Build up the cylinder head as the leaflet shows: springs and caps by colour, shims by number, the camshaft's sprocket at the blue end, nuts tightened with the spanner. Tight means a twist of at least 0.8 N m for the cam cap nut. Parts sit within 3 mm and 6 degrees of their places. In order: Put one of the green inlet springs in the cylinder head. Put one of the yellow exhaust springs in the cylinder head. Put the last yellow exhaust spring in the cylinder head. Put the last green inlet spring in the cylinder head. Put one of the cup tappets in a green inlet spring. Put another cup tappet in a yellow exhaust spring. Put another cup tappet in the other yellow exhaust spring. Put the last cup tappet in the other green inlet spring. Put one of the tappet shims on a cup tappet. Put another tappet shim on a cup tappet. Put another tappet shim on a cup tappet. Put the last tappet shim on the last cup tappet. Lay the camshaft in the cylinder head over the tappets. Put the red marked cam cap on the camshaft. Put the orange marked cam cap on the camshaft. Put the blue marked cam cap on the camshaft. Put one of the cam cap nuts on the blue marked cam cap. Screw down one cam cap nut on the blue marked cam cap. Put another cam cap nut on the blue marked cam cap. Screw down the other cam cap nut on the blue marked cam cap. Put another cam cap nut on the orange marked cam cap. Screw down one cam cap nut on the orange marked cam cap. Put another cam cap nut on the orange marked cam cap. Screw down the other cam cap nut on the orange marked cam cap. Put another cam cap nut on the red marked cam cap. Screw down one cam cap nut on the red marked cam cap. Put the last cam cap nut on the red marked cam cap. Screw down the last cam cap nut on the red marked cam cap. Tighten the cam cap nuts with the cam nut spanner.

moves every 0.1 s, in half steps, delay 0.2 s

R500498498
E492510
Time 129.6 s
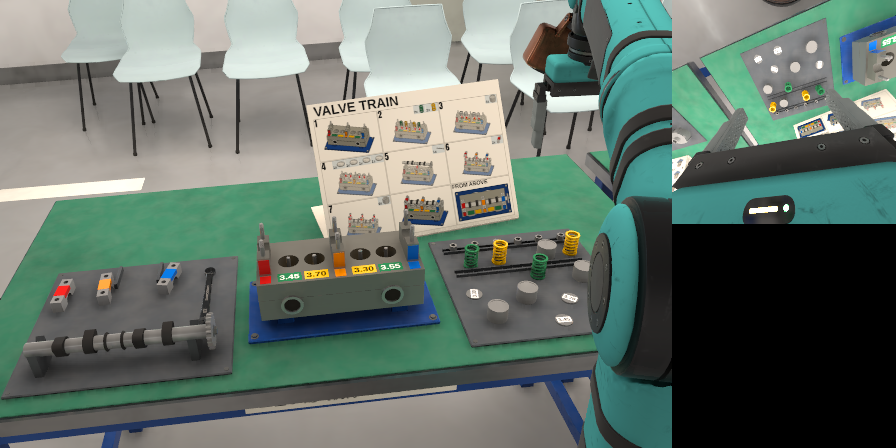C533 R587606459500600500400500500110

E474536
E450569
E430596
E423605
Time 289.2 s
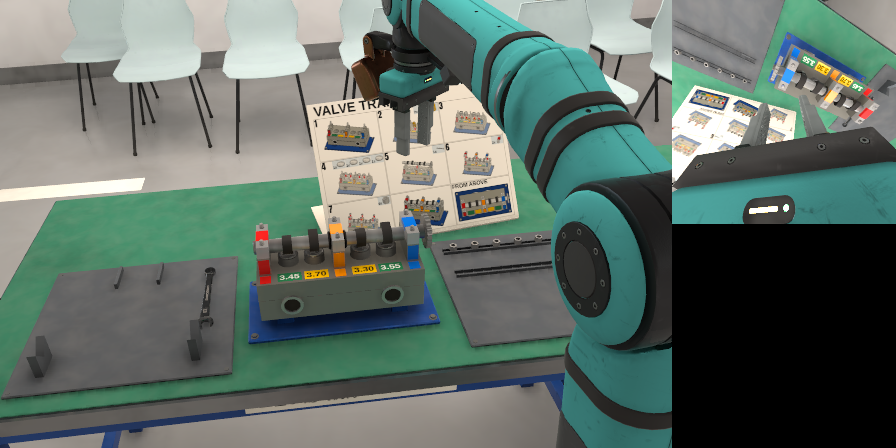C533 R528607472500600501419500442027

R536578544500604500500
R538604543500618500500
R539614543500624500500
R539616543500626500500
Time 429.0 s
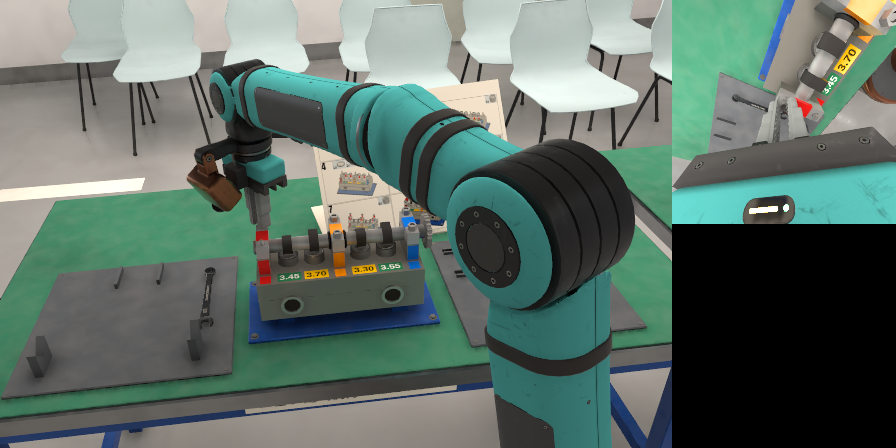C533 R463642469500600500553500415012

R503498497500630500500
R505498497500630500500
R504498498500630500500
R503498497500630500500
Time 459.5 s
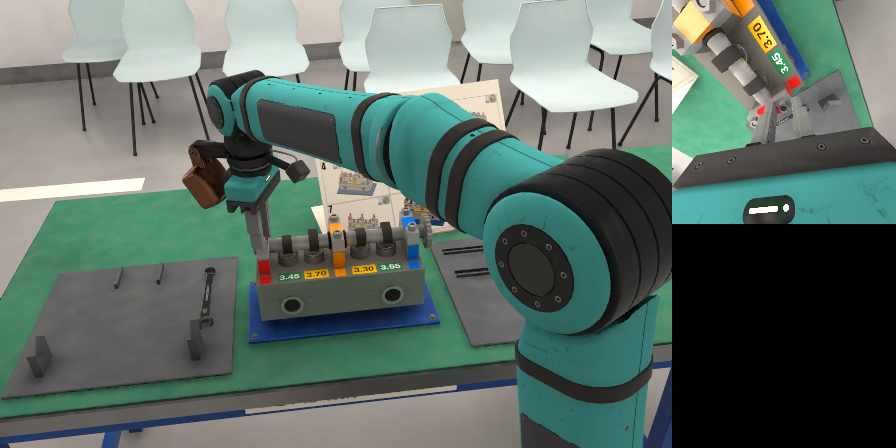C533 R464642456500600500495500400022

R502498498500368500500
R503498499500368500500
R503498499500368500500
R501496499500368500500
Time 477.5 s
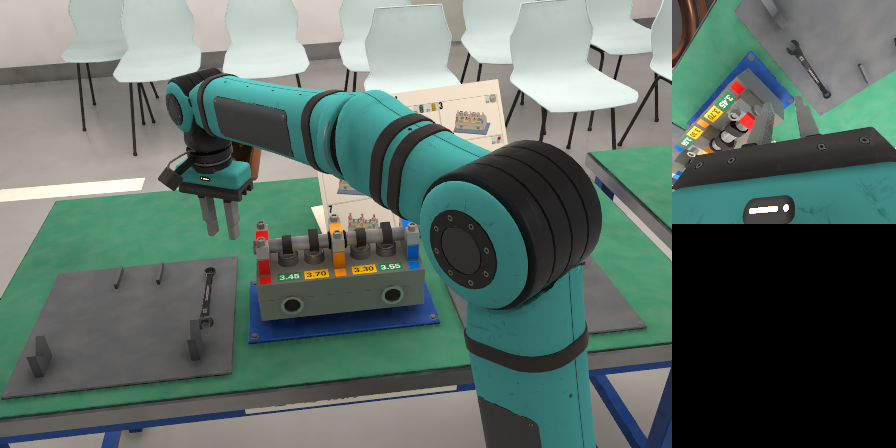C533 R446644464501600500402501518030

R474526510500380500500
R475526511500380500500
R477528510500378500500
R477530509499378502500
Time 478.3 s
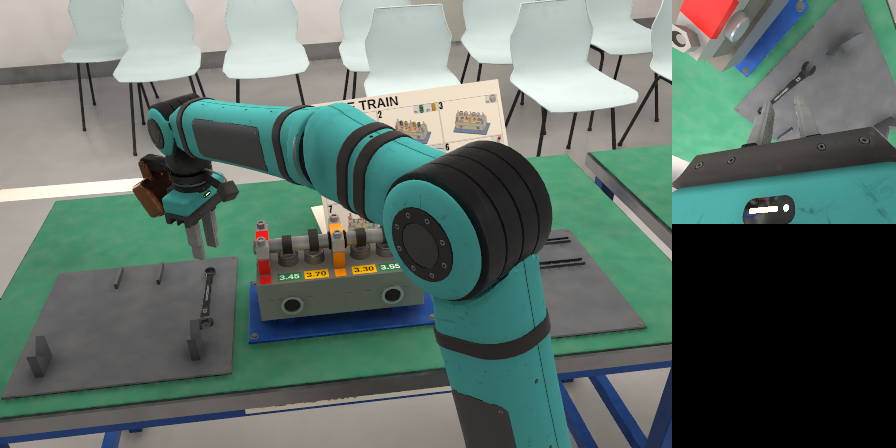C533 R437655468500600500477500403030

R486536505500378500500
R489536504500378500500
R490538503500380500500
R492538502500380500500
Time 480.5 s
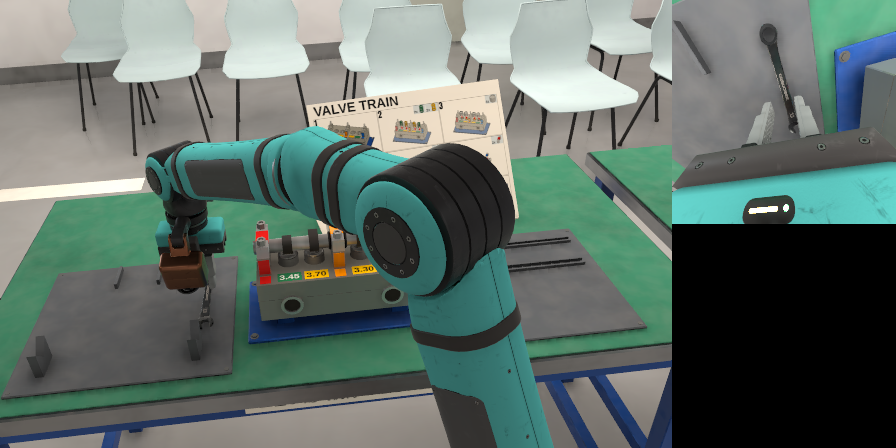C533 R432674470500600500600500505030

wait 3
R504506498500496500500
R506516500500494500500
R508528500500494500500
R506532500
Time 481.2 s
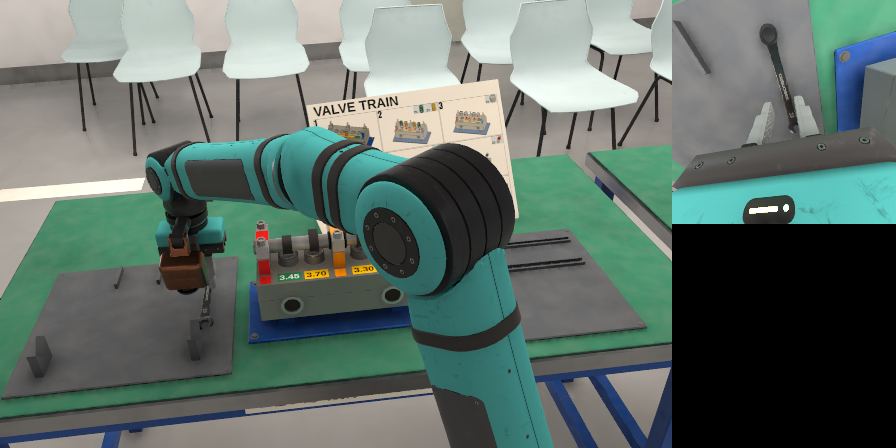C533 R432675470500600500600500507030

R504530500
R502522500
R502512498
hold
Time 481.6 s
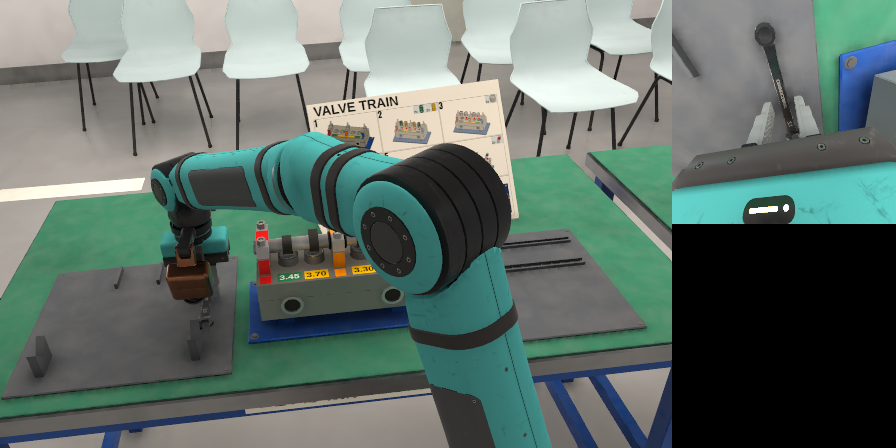C533 R433681470500600500600500509030

hold
hold
R500496498500500500470
hold
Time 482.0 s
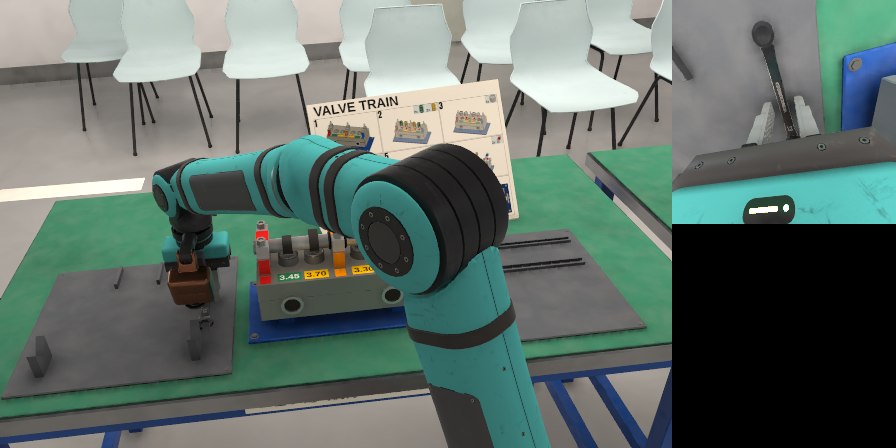C533 R433682470500600500600500509030

hold
hold
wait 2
R504476498
R506452501500504502500
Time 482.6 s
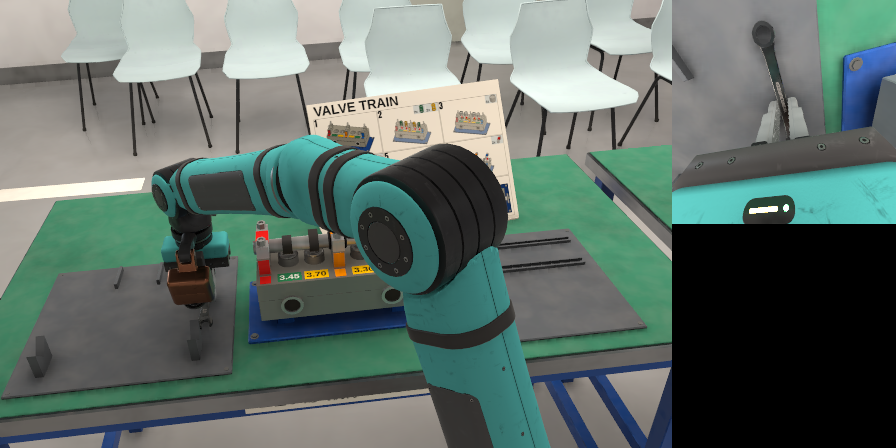C533 R433682470500600500600500509013

R514418505500512502500
R523398510500522500500
R539386518500528500500
R555386525500532500500
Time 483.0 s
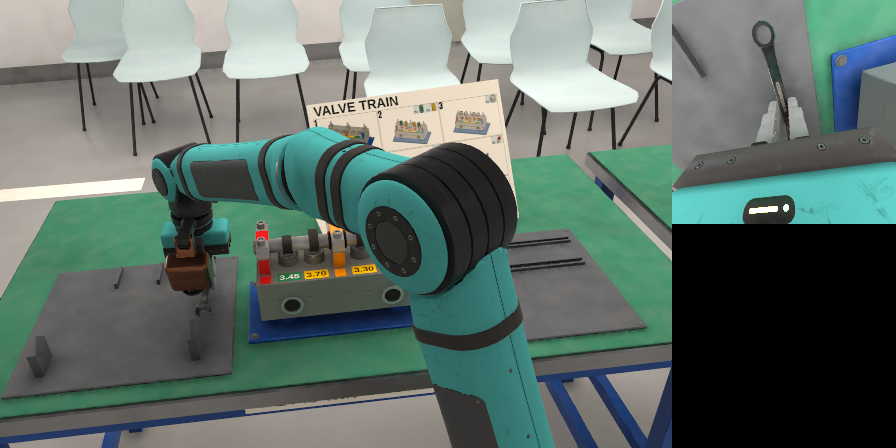C533 R435670471500600500600500502013

R573394534500534500500
R583402540500534500500
R593412544500532498500
R596420547500532498500
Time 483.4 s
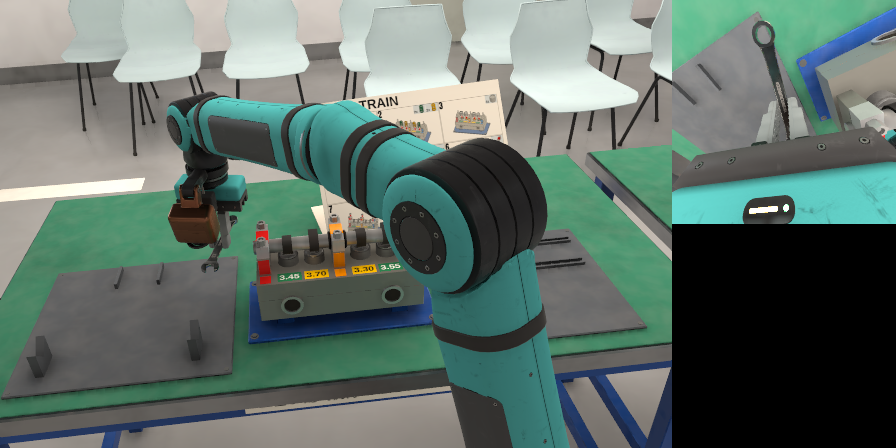C533 R446652477500600500598500482013

R598432549502532500500
R595448547502530499500
R581476538502524499500
R558504526500518500500
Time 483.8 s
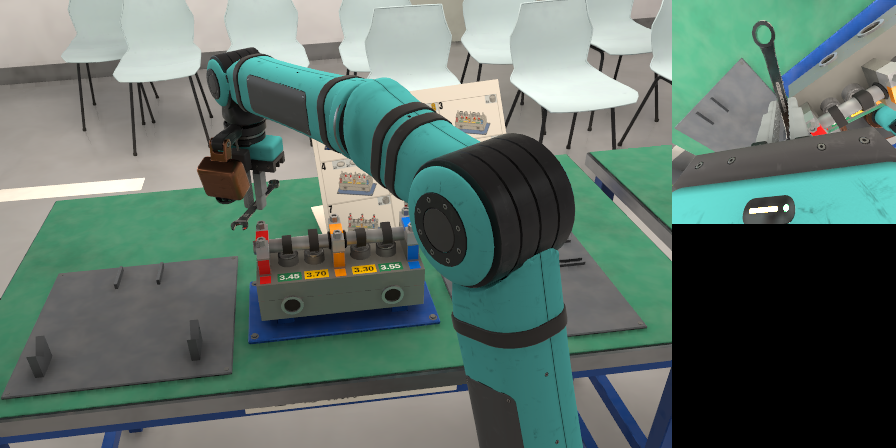C533 R463639486500600500593500463013

R533522514
R515522504
R504514500
hold
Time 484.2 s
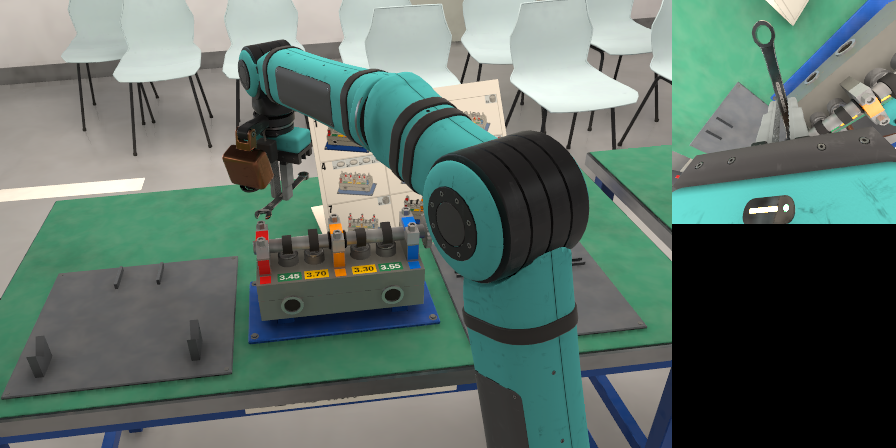C533 R471642490500600500589500455013

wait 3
R500498496
R500498491
R499498485
R500496482
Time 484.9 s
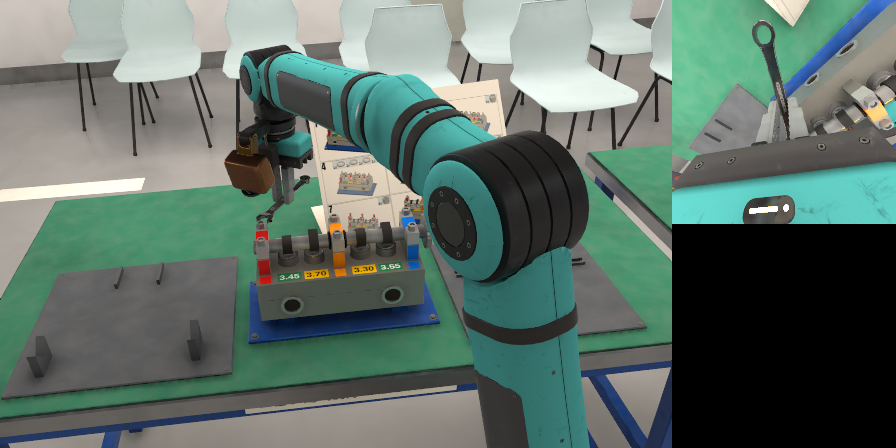C533 R471643490500600500589500455013

R499496480
R498496483
R499496485
R499496489
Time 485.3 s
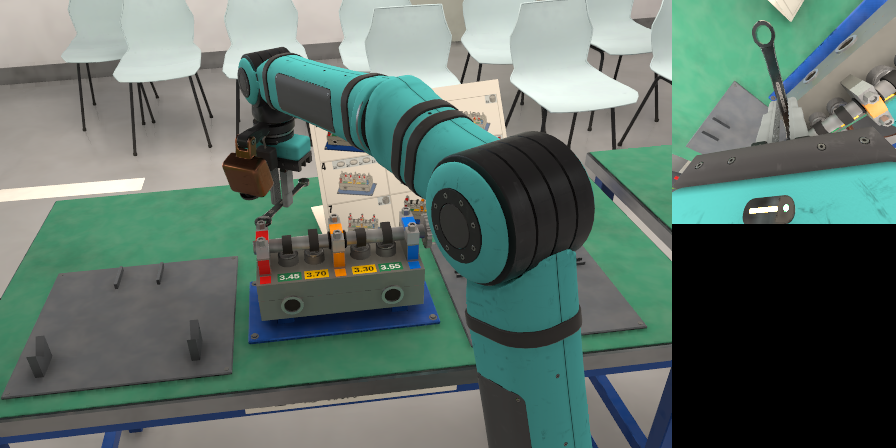C533 R470643487500600500589500455013

R501496493500500500500
hold
R502498499
hold
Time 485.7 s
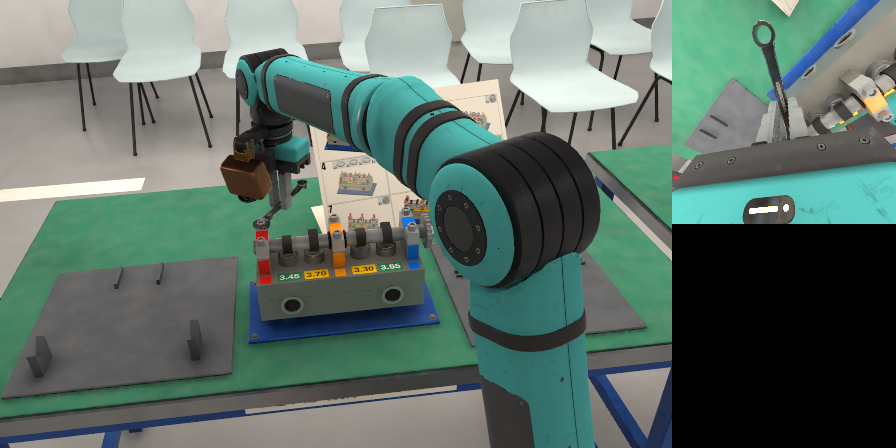C533 R470643485500600500590500456013

R504498498500502500500
R507496496500510500500
R512496492500520500500
R515496490500526500500
R516496488500530500500
R518496487500530500500
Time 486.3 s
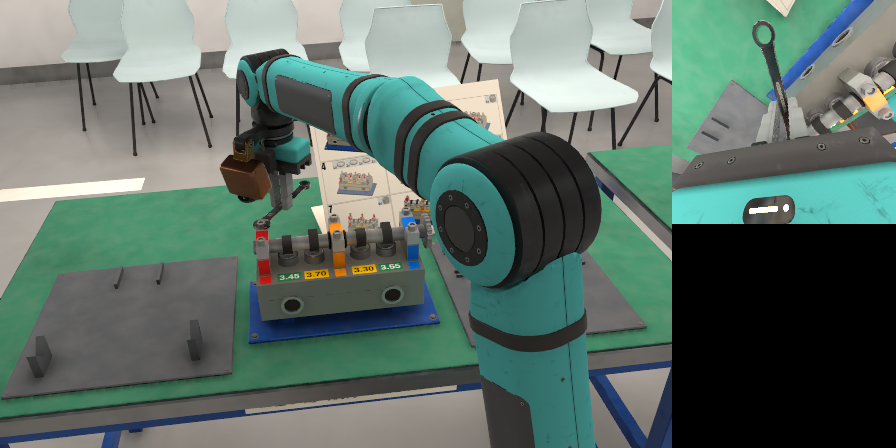C533 R471643485500600500586500449013

R519496485500530500500
R518496484500530500500
R517496483500530500500
R513496488499522499500
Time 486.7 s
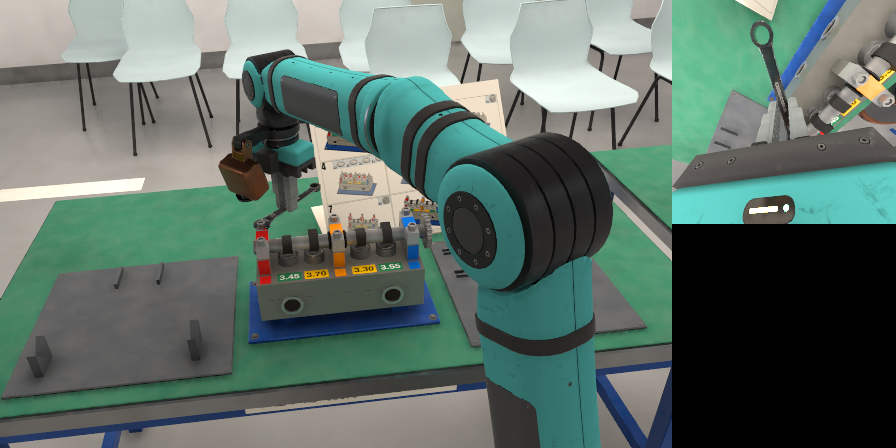C533 R473643483500600500576500435014

hold
hold
R505496494
hold
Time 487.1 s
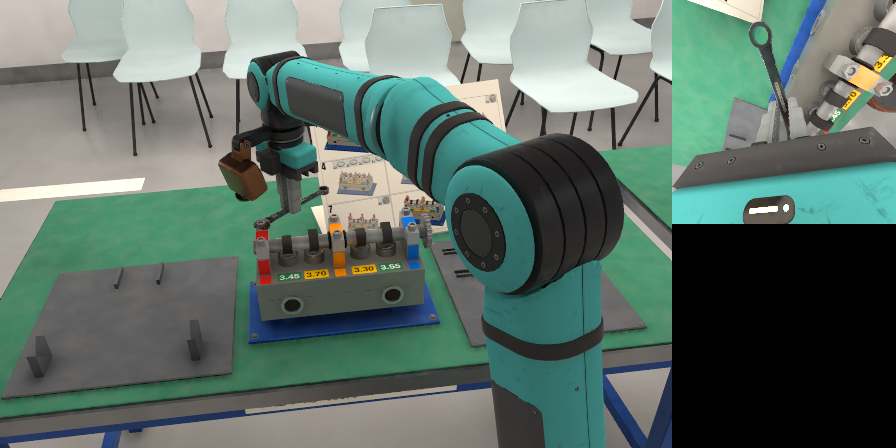C533 R475643482500600500569500427014

R505496494499500499500
R501496499499492499500
R497496503499484499500
R499496507499484499500
R501496513500490500500
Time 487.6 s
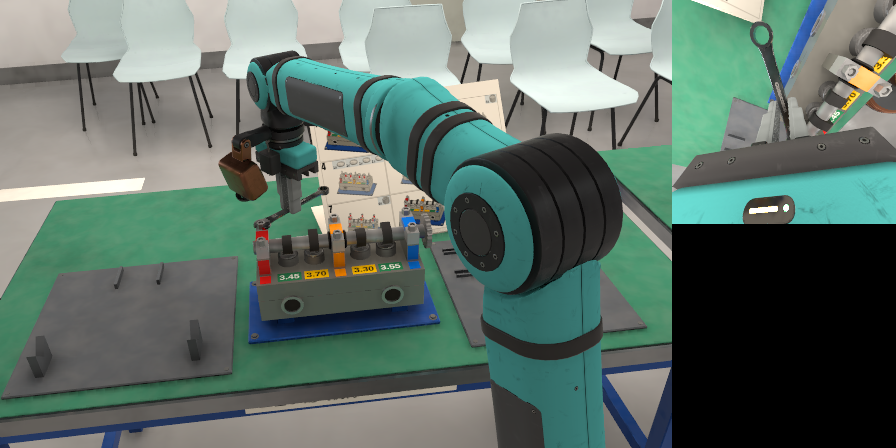C533 R475643482500600500571500430014

R509496519
R513490520
R520476517
R531462510500498500500
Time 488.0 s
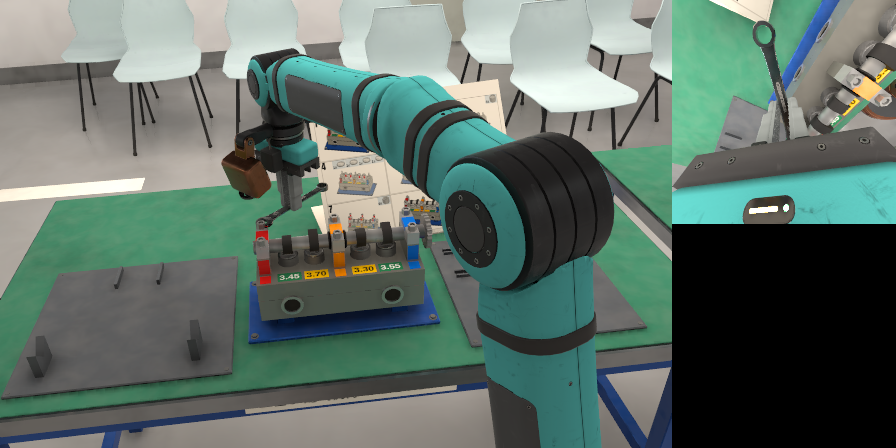C533 R475642486500600500574500433013

R559460509500494500500
R590468511500492500500
R614482515500490500500
R622496515502490499500
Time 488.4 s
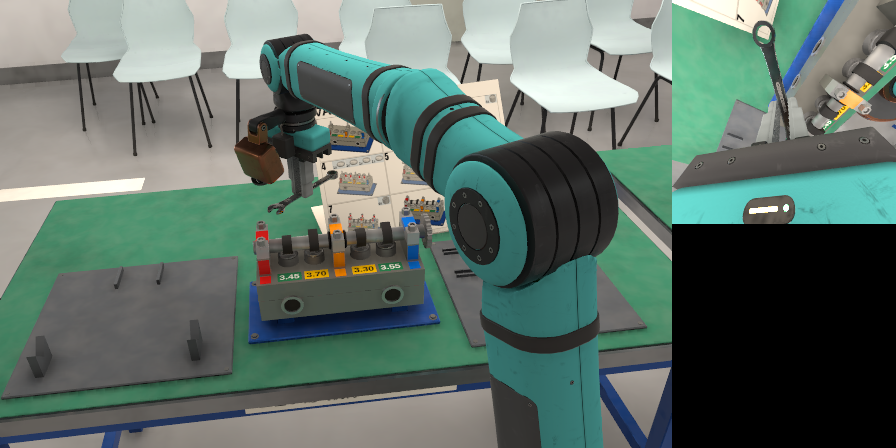C533 R484637488500600500576500435013

R604514513502492499500
R579528509502494499500
R545532506
R521528502
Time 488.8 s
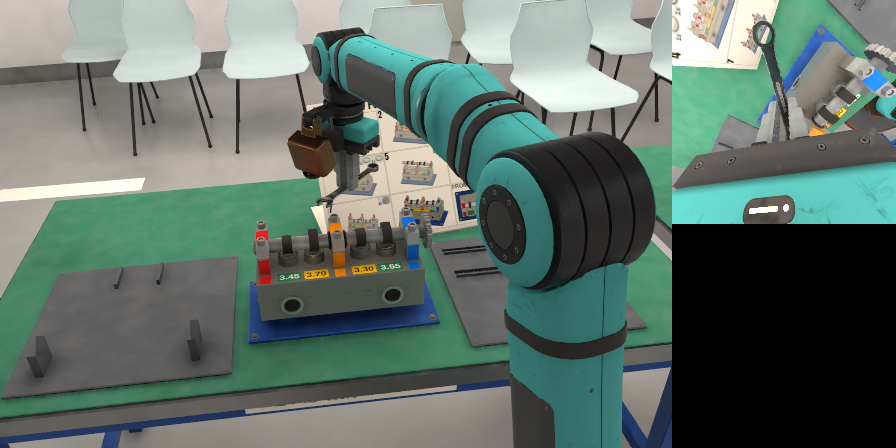C533 R503638491500600500580500440013

R506514498
R500506497
hold
hold
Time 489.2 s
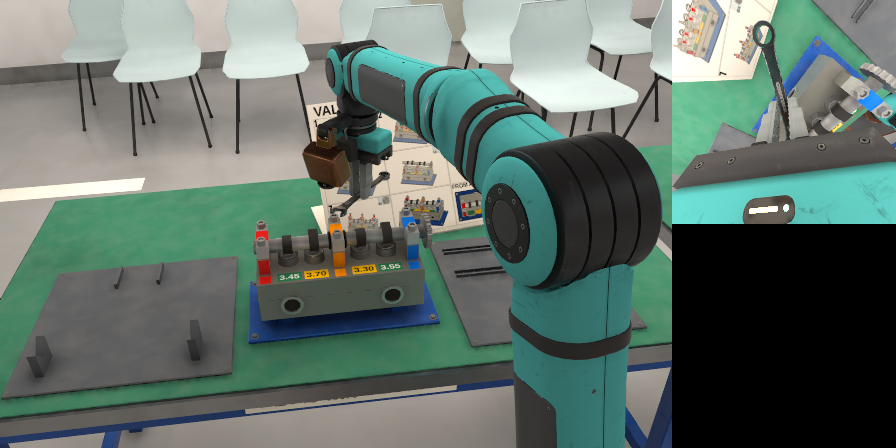C533 R506642491500600500580500440013

hold
R500496493
R498496487
R496496481
R496496481
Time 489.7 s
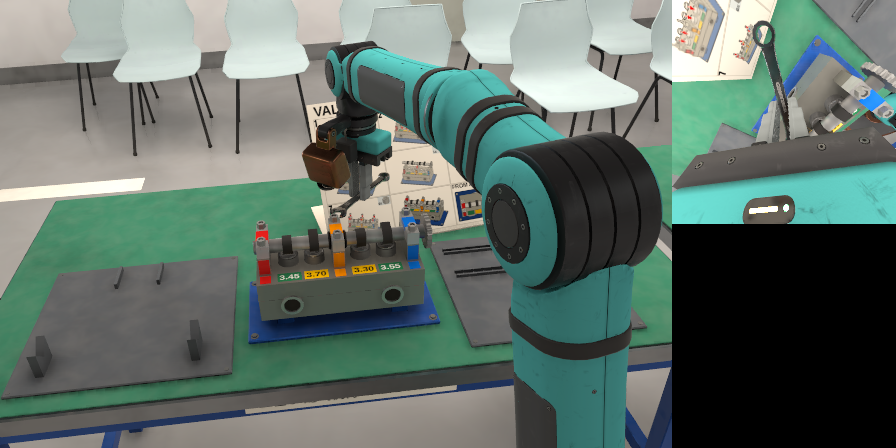C533 R505643490500600500580500440013

R495496484
R496496485
hold
hold
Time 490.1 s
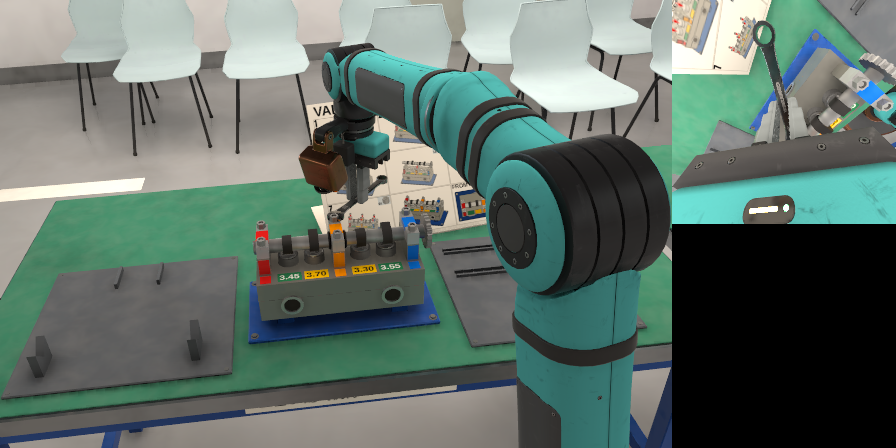C533 R504643488500600500580500440013

hold
hold
R507496492498510501500
R512496489500520500500
R515496486500528500500
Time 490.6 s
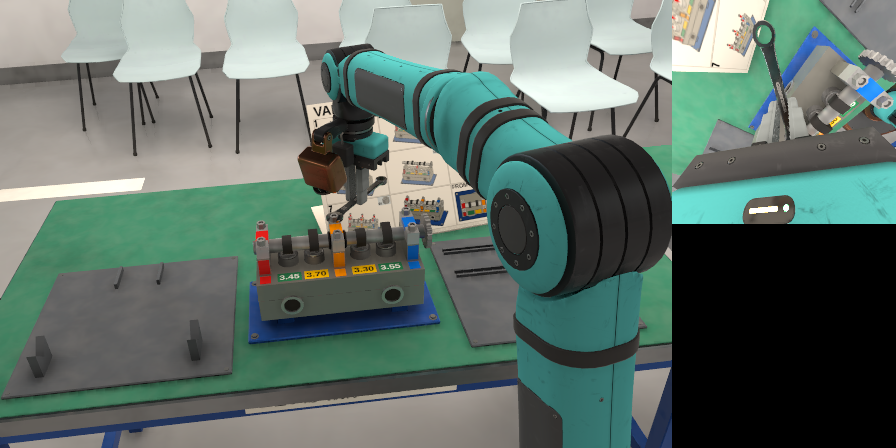C533 R504643487500600500579500439013

R515498487500530500500
R515498487500530500500
R516498484500530500500
R515498484500530500500
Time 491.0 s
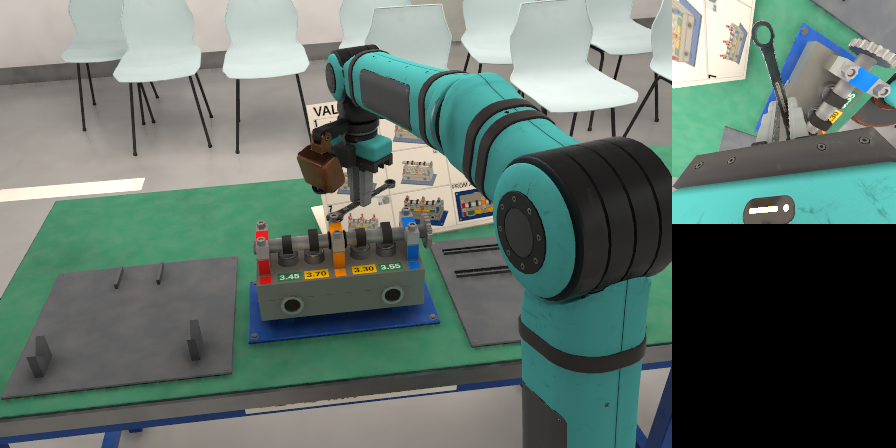C533 R506642485500600500567500426013

R515498482498530499500
R511496486498520499500
hold
R504496493498504499500
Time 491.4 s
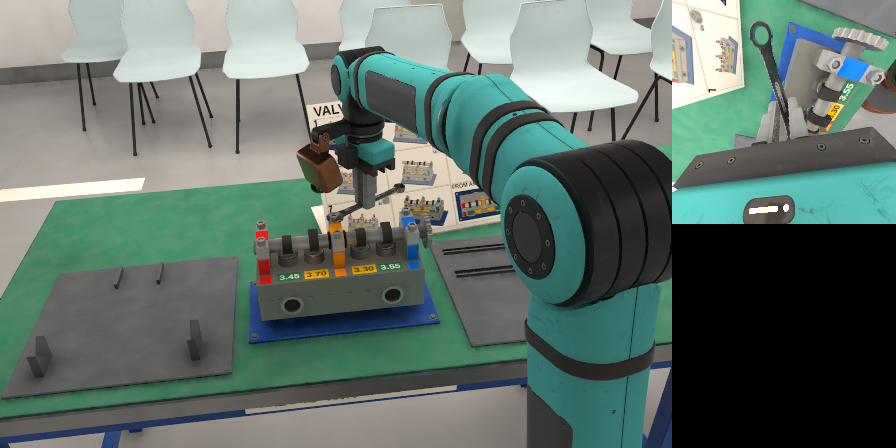C533 R508643483500600501555501416014

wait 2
R501498498498492499500
R498498503498482499500
R501498510498482499500
R505496513
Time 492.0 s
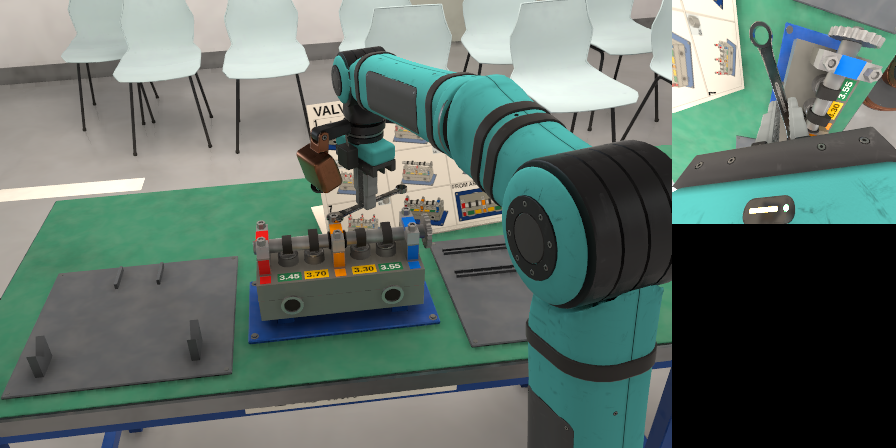C533 R508643483500600500556500417014

R512494517
R517490518
R522478514
R533464510500498500500
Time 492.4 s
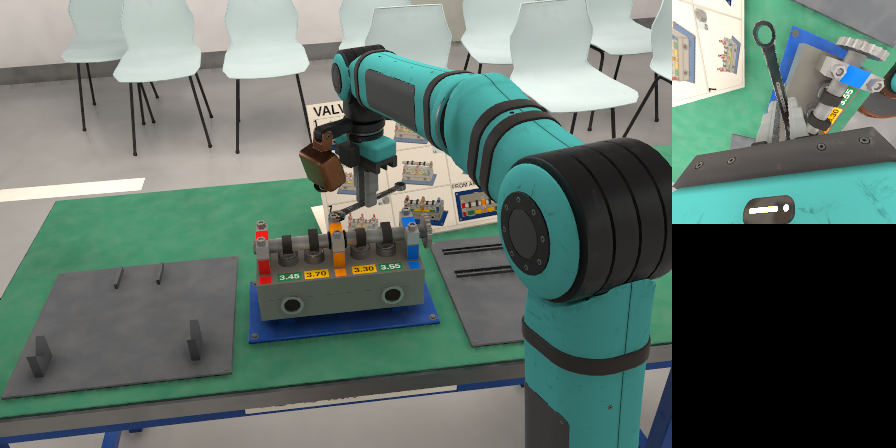C533 R509642486500600500561500421013

R561462509500496500500
R591468513500494500500
R617482517500492500500
R623496517500492500500
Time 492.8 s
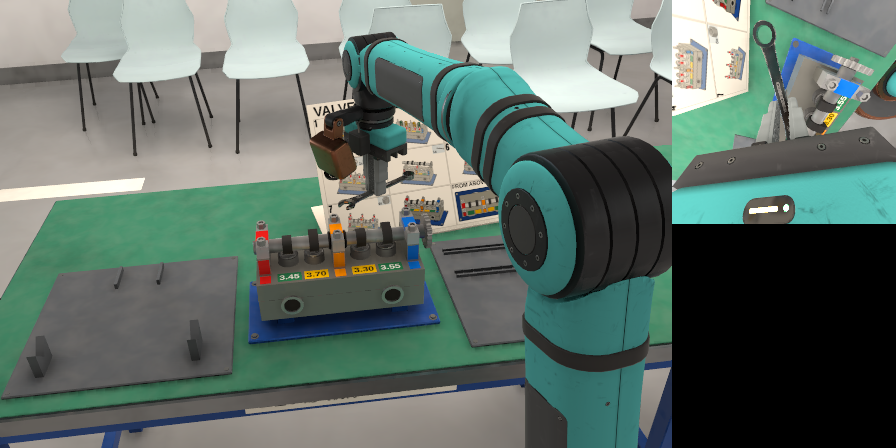C533 R516637488500600500563500422013

R606514513501492498500
R579528510501494498500
R544532504
R518528500
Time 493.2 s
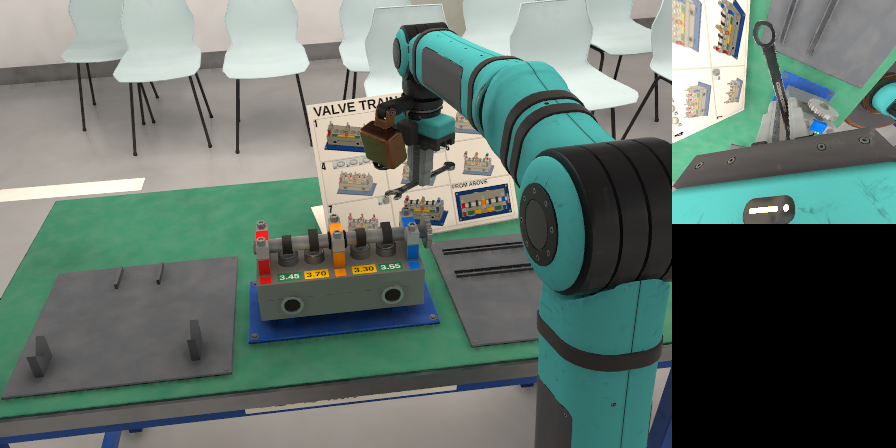C533 R536638491500600500566500425013

R504516498
hold
hold
hold
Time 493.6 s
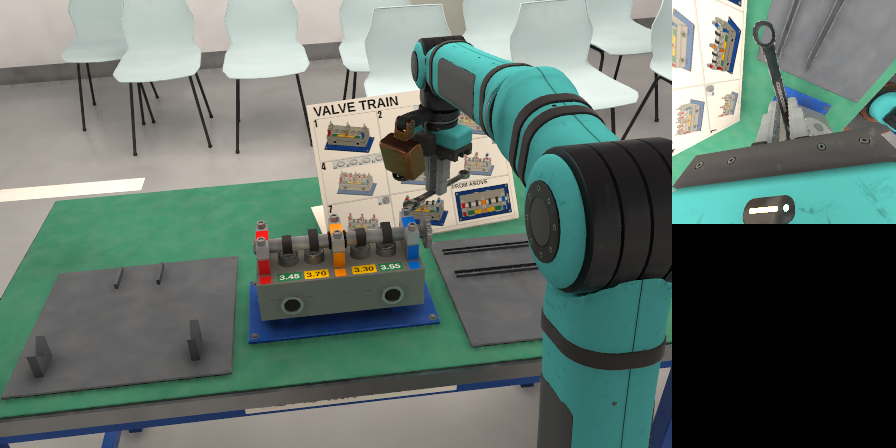C533 R540642492500600500567500426013

R498498493
R494498489
R491498483500498500500
R489498482
R489498482
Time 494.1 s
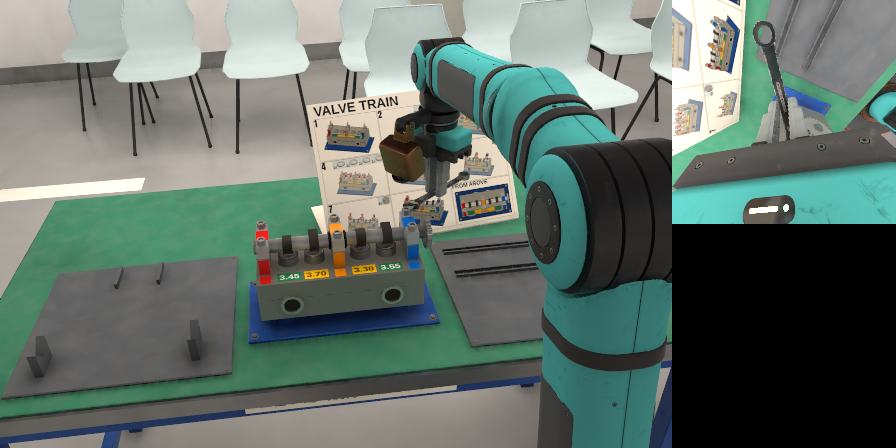C533 R539643491500600500567500426013

R489496482
R495496490
hold
R500498497
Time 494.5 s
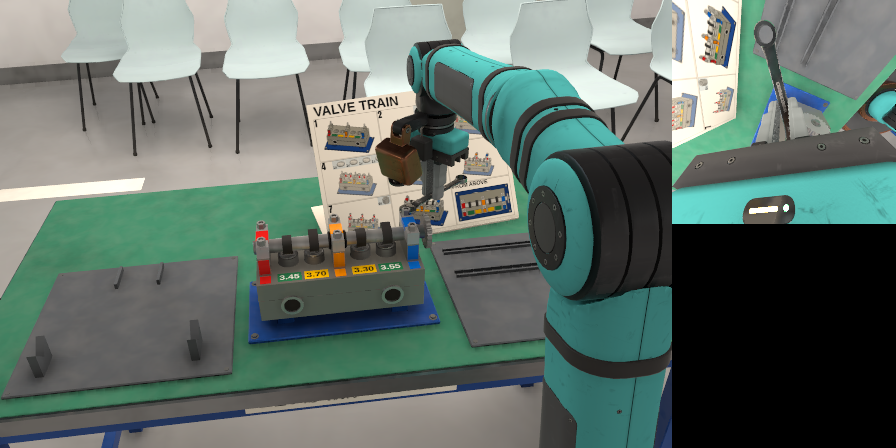C533 R538643488500600500568500426013

hold
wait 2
R505498494501510501500
R509498490501520501500
R512496484500528500500
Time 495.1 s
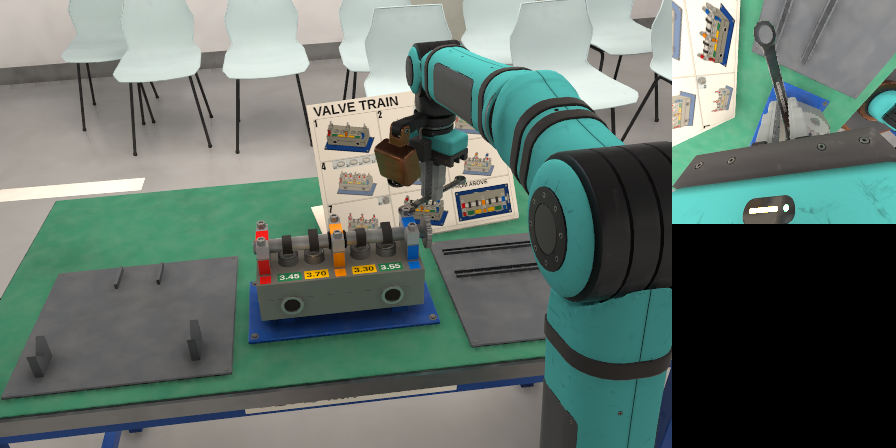C533 R538643488500600500567500425013

R511496483500530500500
R512496481500530500500
R511496481500530500500
R511496479498530499500
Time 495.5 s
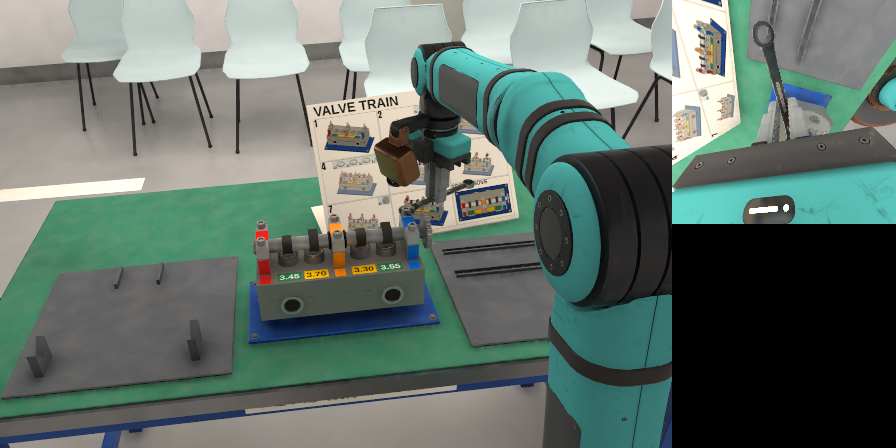C533 R540643486500600500553501415013

R511496481498528499500
R508496484498520499500
R506496487
hold
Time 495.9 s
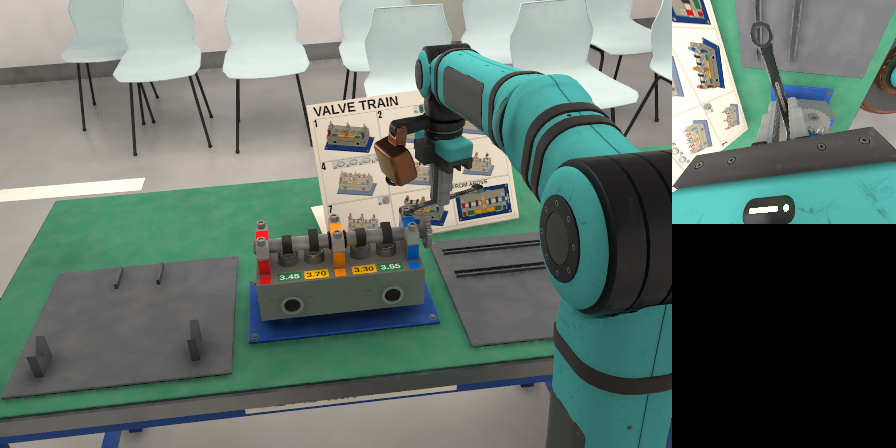C533 R541643484500600501539501408014

hold
R501496498498490499500
R498496504498482499500
R501496509498482499500
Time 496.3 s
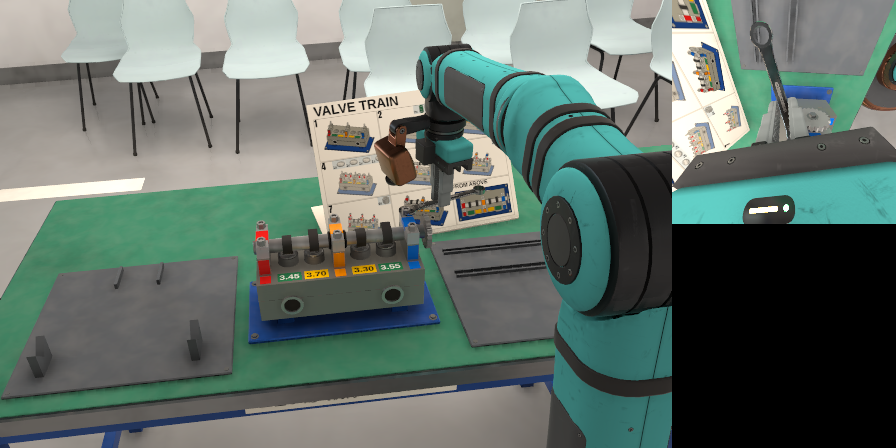C533 R541643483500600501539501408014

R508496512
R515496514
R520490514
R514474503500510500500
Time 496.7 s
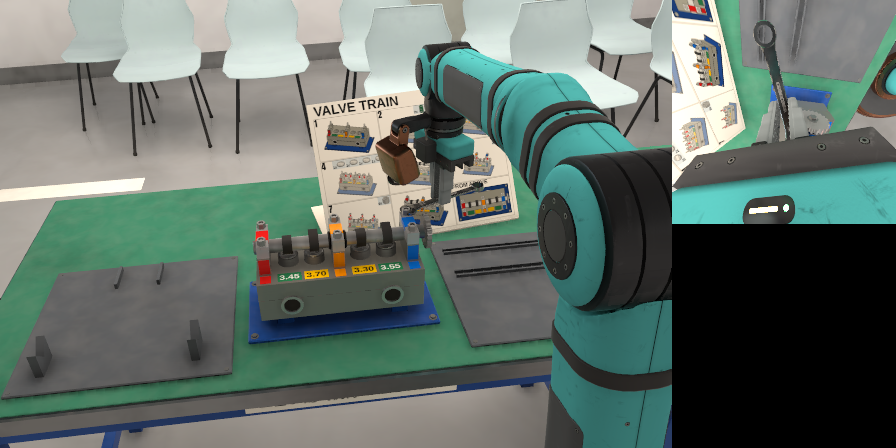C533 R542643485500600500546500411013

R505456487500524500500
R492450458500550500500
R484454436502574501500
R481466419500588500500
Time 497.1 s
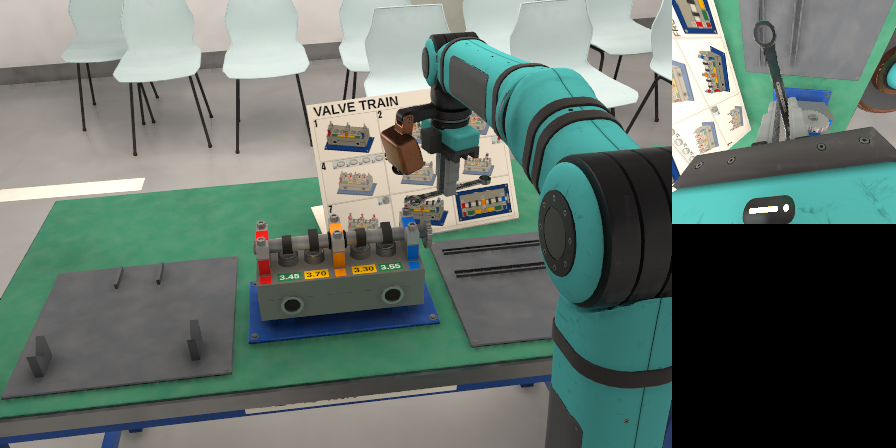C533 R543637484500600500533500406013

R481476412500592500500
R481486411500592500500
R480492409500592500500
R481496408500592502500
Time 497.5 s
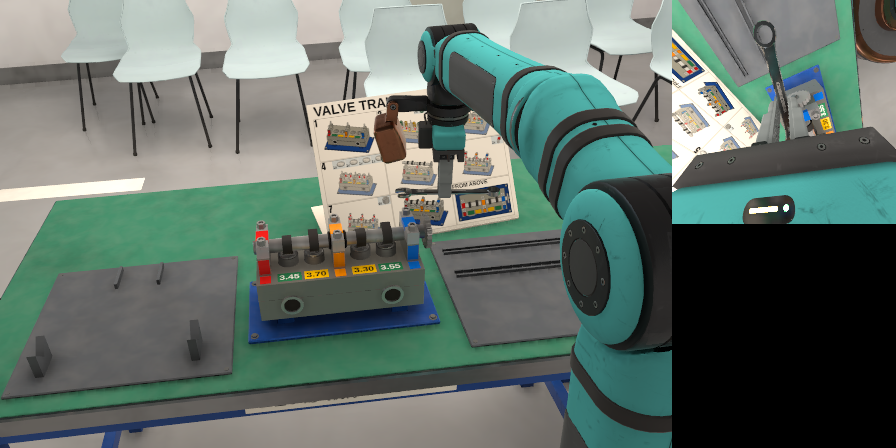C533 R540632469500600500477500403013

R481500409501592502500
R481508410500594500500
R481516414500592500500
R484532427500588500500
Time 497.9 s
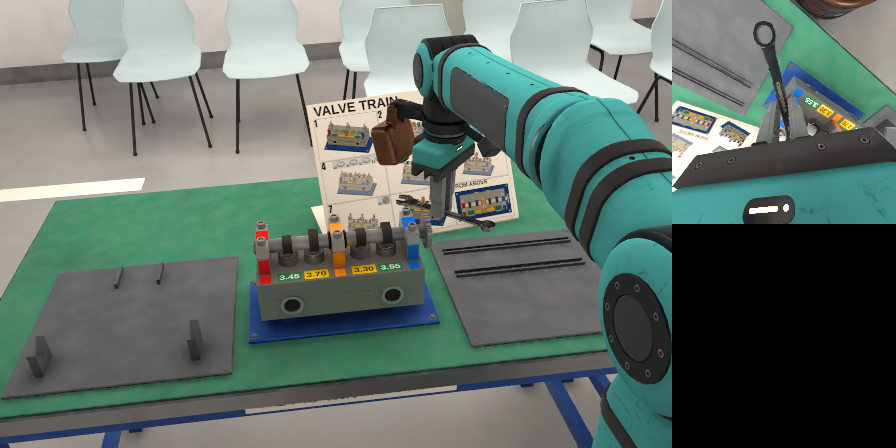C533 R536633453500600500427500431013

R488544440500578500500
R494544463500552500500
R496534482
R499518496
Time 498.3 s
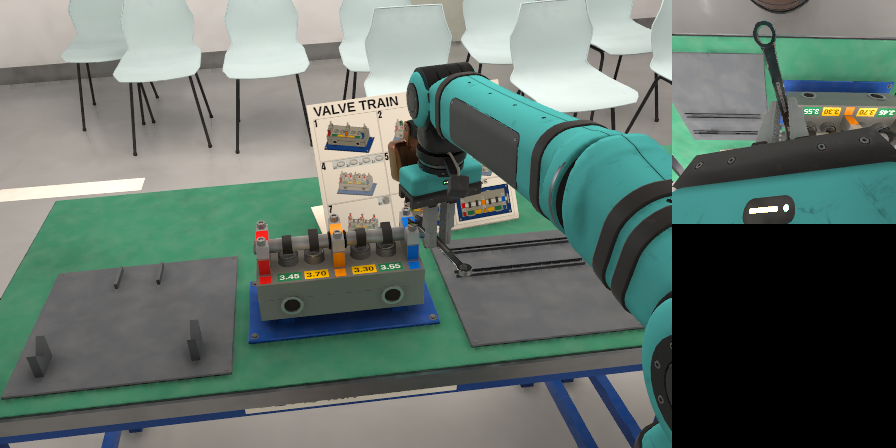C533 R534640442500600500404500473013

hold
hold
hold
R499496498500502502500
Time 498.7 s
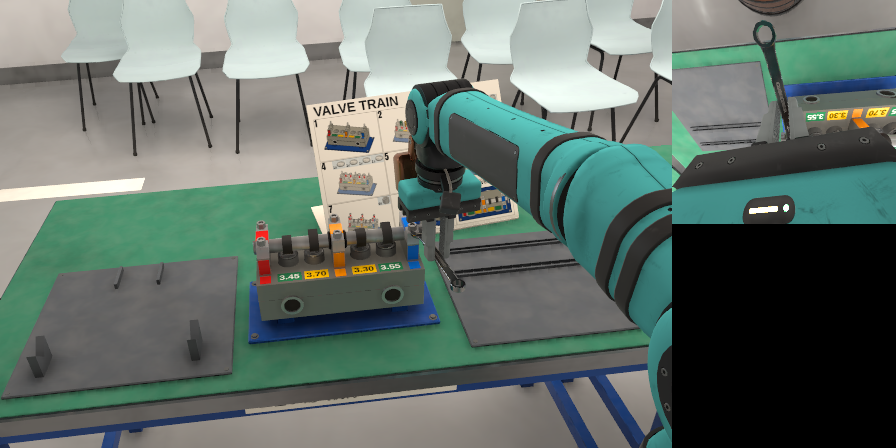C533 R534643442500600500403500476013

hold
R495498503
R494498509
R493498513
R492498515
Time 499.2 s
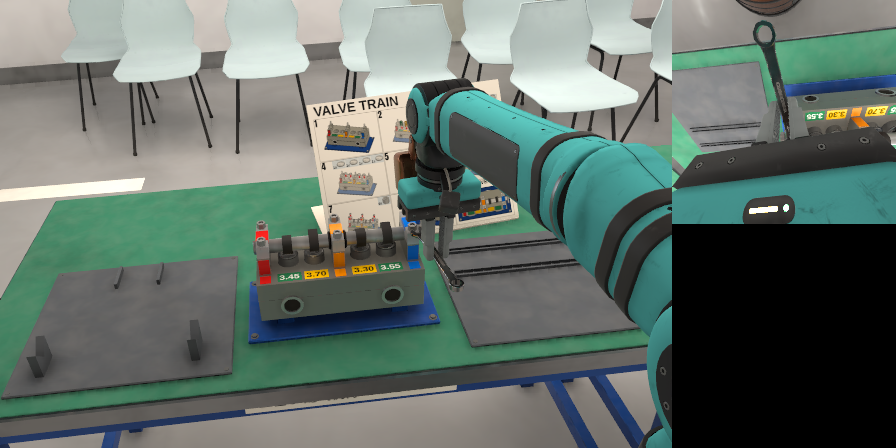C533 R533643442500600500403500477013

R493498513
R493498511
hold
hold
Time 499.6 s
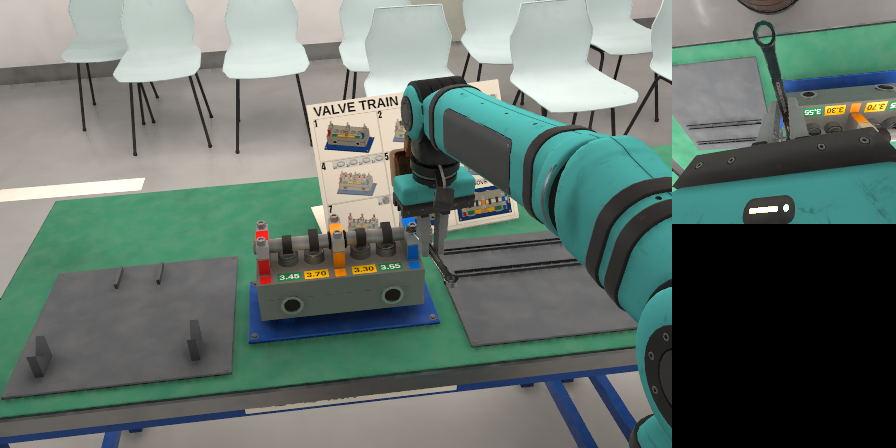C533 R531643445500600500403500476013

hold
R494496499500510500500
R488498497500520500500
R482498496500528500500
R483498495500530500500
